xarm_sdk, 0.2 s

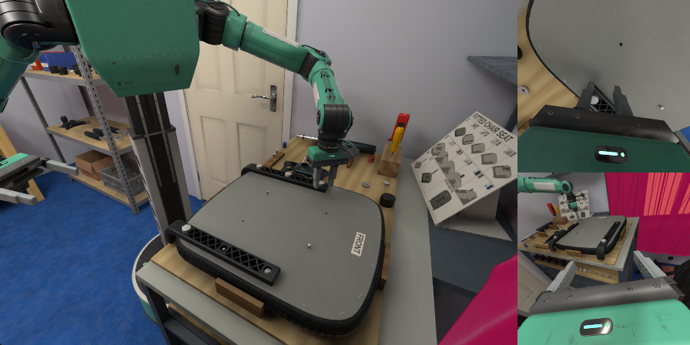R 292 -317 229, 63 73 -26, 76 -65 -1, 110. L 577 323 125, 0 0 -100, -43 -90 0, 37. Base. Camera 947 -195 523, -70 51 -51, 59 80 -1
right.set_servo_cartesian([291.7, -316.7, 228.5, -177.9, -74.7, 47.1])
right.set_gripper_position(850)
left.set_servo_cartesian([576.7, 322.8, 125.4, 179.9, 0.1, -25.3])
left.set_gripper_position(289)
base.move(0.0, 0.0, 0.0)

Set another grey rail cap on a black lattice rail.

right.set_servo_cartesian([291.7, -316.8, 228.5, -177.8, -74.7, 47.1])
left.set_servo_cartesian([588.4, 367.2, 124.4, 180.5, -0.1, -34.8])
